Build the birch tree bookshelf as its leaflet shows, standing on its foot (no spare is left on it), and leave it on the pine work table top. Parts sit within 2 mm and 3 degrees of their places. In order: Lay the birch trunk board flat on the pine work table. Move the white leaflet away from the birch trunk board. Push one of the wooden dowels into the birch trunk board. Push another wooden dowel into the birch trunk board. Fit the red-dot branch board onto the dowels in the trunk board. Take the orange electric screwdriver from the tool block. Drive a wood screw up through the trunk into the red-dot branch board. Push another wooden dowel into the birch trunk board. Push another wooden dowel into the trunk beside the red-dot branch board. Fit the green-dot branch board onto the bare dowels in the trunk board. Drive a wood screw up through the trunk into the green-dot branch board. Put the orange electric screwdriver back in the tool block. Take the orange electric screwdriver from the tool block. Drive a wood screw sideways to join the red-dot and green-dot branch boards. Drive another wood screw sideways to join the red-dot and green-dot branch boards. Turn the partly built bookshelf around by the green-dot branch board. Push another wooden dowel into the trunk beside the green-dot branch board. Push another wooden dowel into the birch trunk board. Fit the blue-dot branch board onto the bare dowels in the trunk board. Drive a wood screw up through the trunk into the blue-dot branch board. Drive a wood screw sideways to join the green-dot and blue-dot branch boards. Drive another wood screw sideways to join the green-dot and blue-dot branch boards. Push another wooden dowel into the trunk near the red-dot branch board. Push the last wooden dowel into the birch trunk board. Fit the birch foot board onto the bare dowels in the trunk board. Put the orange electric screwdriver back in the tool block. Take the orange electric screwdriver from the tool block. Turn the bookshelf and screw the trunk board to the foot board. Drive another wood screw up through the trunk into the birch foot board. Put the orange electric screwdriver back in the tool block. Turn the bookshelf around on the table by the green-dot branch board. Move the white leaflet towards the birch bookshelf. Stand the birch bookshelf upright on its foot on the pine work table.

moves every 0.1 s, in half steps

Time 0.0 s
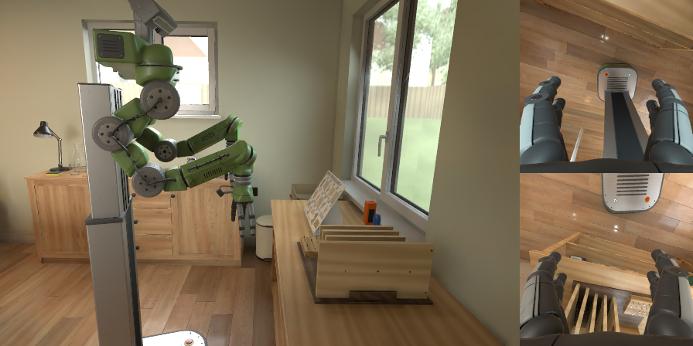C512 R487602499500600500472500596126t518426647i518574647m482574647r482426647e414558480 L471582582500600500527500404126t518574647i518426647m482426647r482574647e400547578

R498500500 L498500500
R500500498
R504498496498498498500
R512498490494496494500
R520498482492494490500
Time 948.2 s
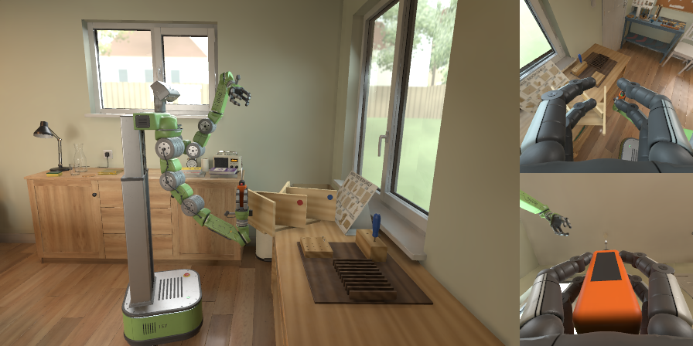C512 R480601610500400501499499400034t517475645i518525645m482526646r482476645e415627626 L478492671543553427413500450030t518522647i518477647m482477646r482523646e419529721

R498542502i503450466m504449470r504550468e506540498 L496546502e502546500
R498548502i503450466m504449470r504550468e506544498 L494550502e502552500
R498548502i503450466m504449470r504550468e504548500 L496548502e502550500
R498544502i503450466m504449470r504550468e502546500 L496544502e502546500
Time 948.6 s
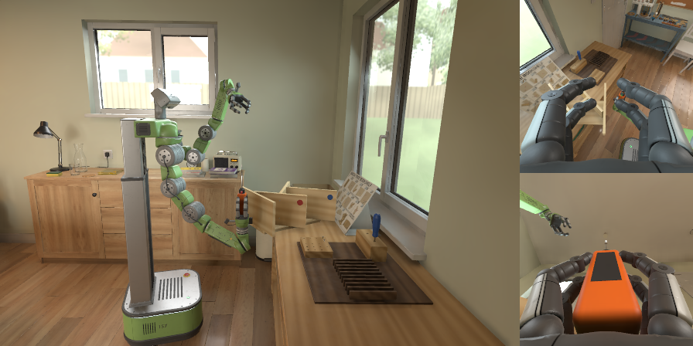C512 R480610610500400501499499400034t517475645i518525645m482526646r482476645e415637626 L478501671543553427414500450030t518522647i518477647m482477646r482523646e419539721

R498540502i503450466m504449470r504550468e502544500 L496542502e502544500
R498540500i503450466m504449470r504550468e502544500 L496542502e502544500
R498544500i503450466m504449470r504550468e502546500 L496546502e502548500
R498544502i503450466m504449470r504550468e502546500 L496548502e502548500
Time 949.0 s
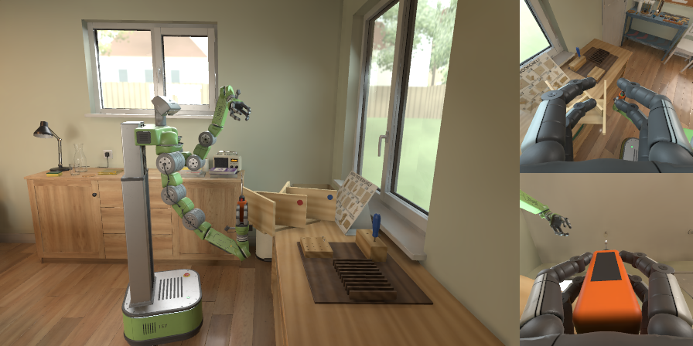C512 R480621610499400501499499400034t517475645i518525645m482526646r482476645e415646626 L478512671543553427414500450030t518522647i518477647m482477646r482523646e419549721

R498540502i503450466m504449470r504550468e500544500 L496542502e500544500
R496538502i503450466m504449470r504550468e500542500 L496540502e502542500
R496536502i503450466m504449470r504550468e500540500 L496540502e502540500
R498538502i503450466m504449470r504550468e502540500 L496542502e502542500
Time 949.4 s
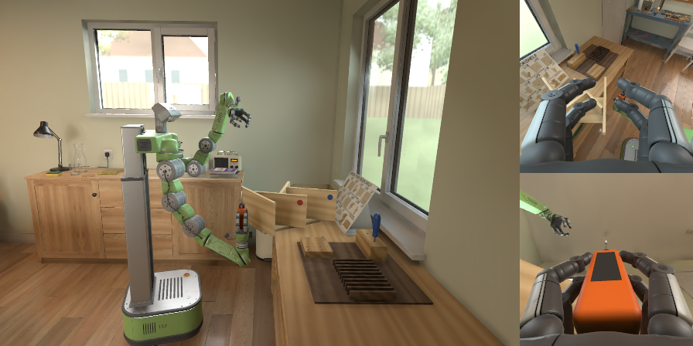C512 R480631610500400501499499400034t517475645i518525645m482526646r482476645e415656626 L478522671543553427414500450030t518522647i518477647m482477646r482523646e419558721

R498540502i503450466m504449470r504550468e504542500 L496542502e502544500
R498540500i503450466m504449470r504550468e502542500 L496542502e502544500
R498538500i503450466m504449470r504550468e502542500 L496540502e502542502
R498536502i503450466m504449470r504550468e500542500 L496538502e502540502
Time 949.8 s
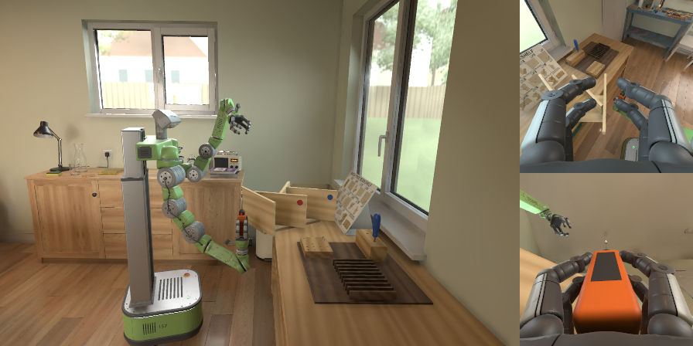C512 R480640610499400501499499400034t517475645i518525645m482526646r482476645e415665626 L478531671543553427414500450030t518522647i518477647m482477646r482523646e419567721

R498538502i503450466m504449470r504550468e500542500 L496540504e502540502
R498538502i503450466m504449470r504550468e502542500 L496542504e502542502
R498538500i503450466m504449470r504550468e502542500 L498540502e502542500
R498538500i503450466m504449470r504550468e502540500 L498540502e502540500
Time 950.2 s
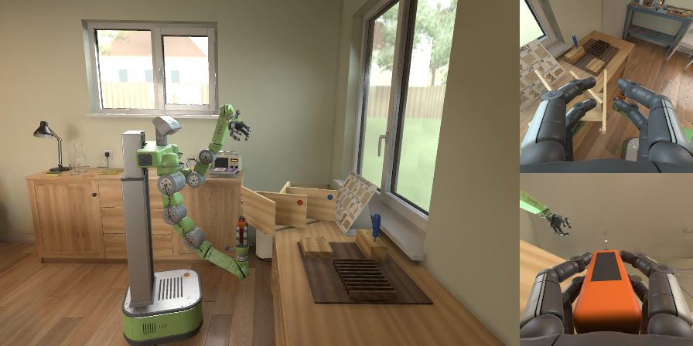C512 R480649610499400501499499400034t517475645i518525645m482526646r482476645e415674626 L478540671543553427414500450030t518522647i518477647m482477646r482523646e419576721

R498534500i503450466m504449470r504550468e500538500 L496536502e502538500
R498526502i503450466m504449470r504550468e498536502 L496528502e502530500
R498514502i503450466m504449470r504550468e496528502 L496516502e500520502
Ri503450466m504449470r504550468e500514500 L496508502
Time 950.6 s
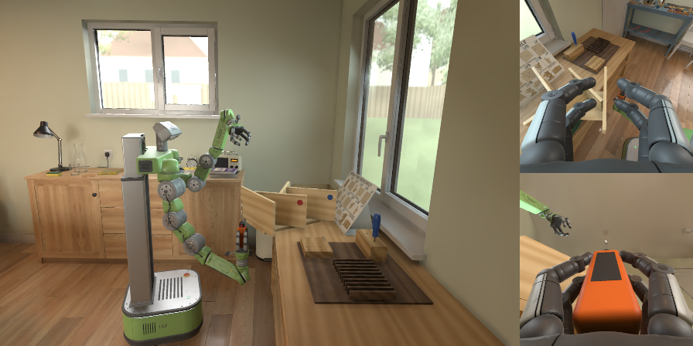C512 R480655610499400501499499400034t517475645i518525645m482526646r482476645e415681626 L478546671543553427413500450030t518522647i518477647m482477646r482523646e419582721

Ri503450466m504449470r504550468
R496498502i503450466m504449470r504550468
Ri503450466m504449470r504550468
Ri503450466m504449470r504550468
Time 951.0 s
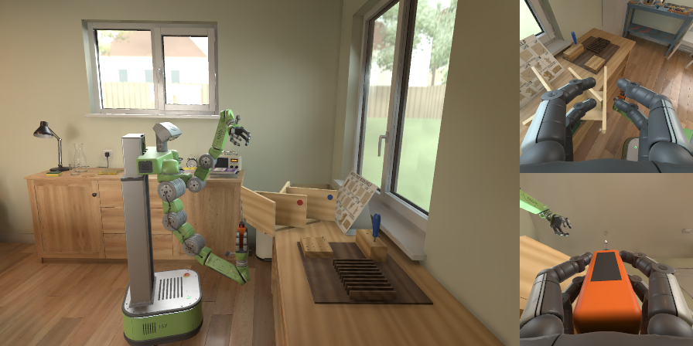C512 R480655610499400501499499400034t517475645i518525645m482526646r482476645e414682626 L478546671543553427413500450030t518522647i518477647m482477646r482523646e419583721

Ri503450466m504449470r504550468
R498500500i503450466m504449470r504550468e502502500 L496502502e502506500
R498510500i503450466m504449470r504550468e502512500 L496512502e502514500
R498520500i503450466m504449470r504550468e502522500 L498522502e500526502
R500530502i503450466m504449470r504550468e504528500 L498532502e502534500
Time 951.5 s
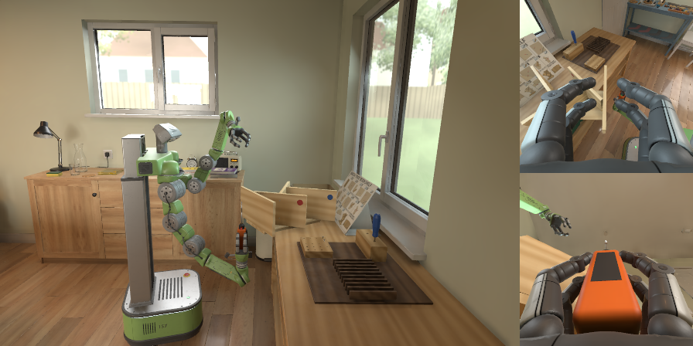C512 R480658610500400501499499400034t517475645i518525645m482526646r482476645e415684626 L478549671543553427413500450030t518522647i518477647m482477646r482523646e419586721

R500538502i503450466m504449470r504550468e506532498 L496540502e502542500
R498540502i503450466m504449470r504550468e504538500 L496542502e502544500
R498538500i503450466m504449470r504550468e502540500 L496540502e502542500
R498536500i503450466m504449470r504550468e500540500 L496538502e502540500
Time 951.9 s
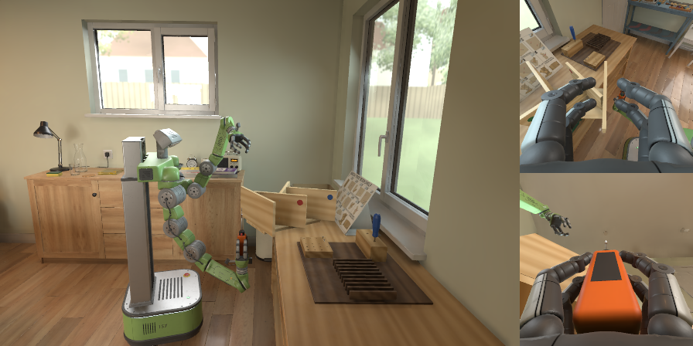C512 R480667610500400501499499400034t517475645i518525645m482526646r482476645e415692626 L478558671543553427414500450030t518522647i518477647m482477646r482523646e419594721

R498538500i503450466m504449470r504550468e502540500 L496542502e500542500
R498536502i503450466m504449470r504550468e500540500 L498540502e500540500
R498536502i503450466m504449470r504550468e502540500 L498540502e502540500
R498536502i503450466m504449470r504550468e500538500 L496538502e502540500
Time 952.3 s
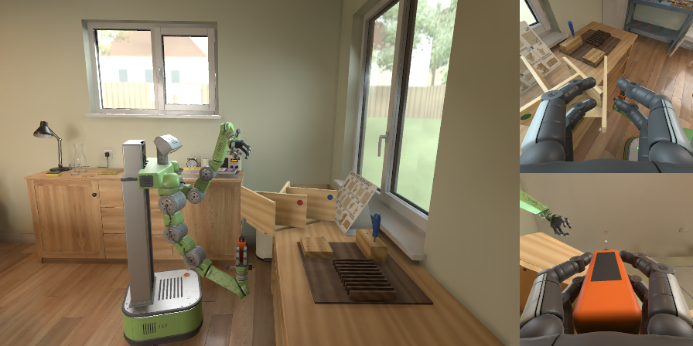C512 R480676610499400501499499400034t517475645i518525645m482526646r482476645e415701626 L478567671543553427413500450030t518522647i518477647m482477646r482523646e419603721

R498536500i503450466m504449470r504550468e500538500 L496536502e502538500
R498534500i503450465m504449470r504550468e500538500 L496536502e502538500
R498534502i503450465m504449470r504550468e500538500 L498536502e502538500
R498534502i503450466m504449470r504550468e502538500 L498536502e502538500
